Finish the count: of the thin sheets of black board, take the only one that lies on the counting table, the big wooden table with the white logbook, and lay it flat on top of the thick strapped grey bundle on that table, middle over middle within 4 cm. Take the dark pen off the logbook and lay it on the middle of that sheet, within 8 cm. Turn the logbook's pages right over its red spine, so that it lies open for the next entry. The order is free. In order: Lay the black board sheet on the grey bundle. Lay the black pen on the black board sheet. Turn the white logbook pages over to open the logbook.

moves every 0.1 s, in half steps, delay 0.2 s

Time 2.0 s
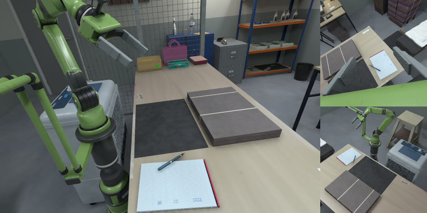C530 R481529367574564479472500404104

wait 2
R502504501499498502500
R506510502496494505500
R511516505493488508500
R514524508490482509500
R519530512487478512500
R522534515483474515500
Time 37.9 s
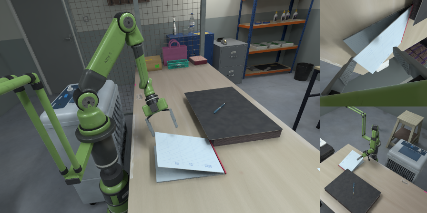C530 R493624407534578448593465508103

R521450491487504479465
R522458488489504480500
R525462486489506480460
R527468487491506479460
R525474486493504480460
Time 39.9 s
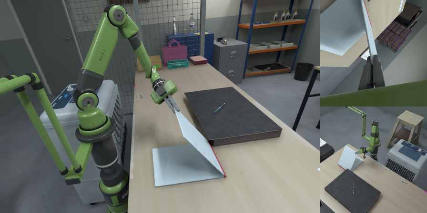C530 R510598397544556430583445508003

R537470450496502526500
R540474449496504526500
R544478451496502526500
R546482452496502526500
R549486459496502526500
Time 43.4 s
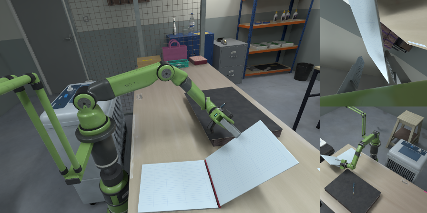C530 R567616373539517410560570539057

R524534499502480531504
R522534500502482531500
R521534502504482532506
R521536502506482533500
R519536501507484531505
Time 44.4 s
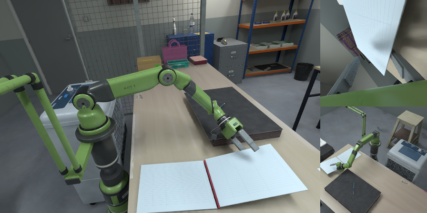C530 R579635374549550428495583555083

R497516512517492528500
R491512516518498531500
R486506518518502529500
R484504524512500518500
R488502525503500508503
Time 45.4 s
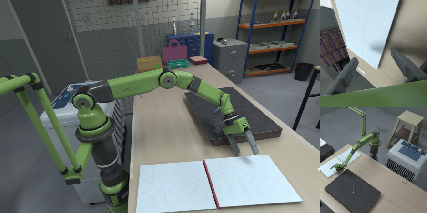C530 R577642381531578445462563568090

hold
R499462508
R494424515
R481412514
R467424508
R457432506
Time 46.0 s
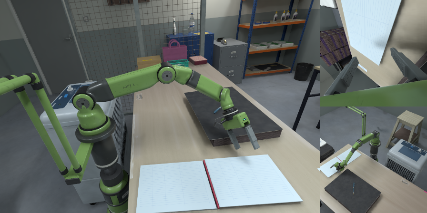C530 R577633383532577445463563568090

R449442503
R442452500
R436458498
R432462496
R435468495
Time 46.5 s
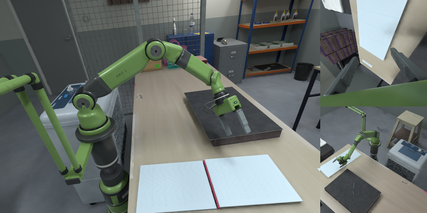C530 R564616384532577445463563568090

R458482496
R484494498
hold
hold
hold
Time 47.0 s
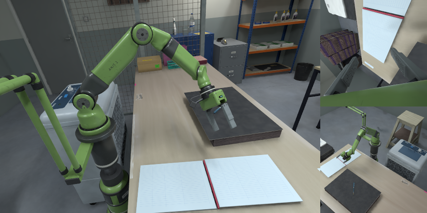C530 R552609383532577445462563568090

hold
hold
hold
hold
hold
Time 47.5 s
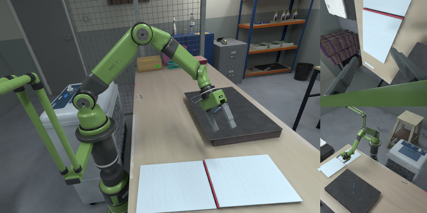C530 R551609383531578445462563568090

hold
hold
hold
hold
hold
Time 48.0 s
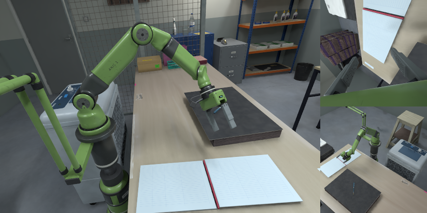C530 R551609383531578445462563568090

done
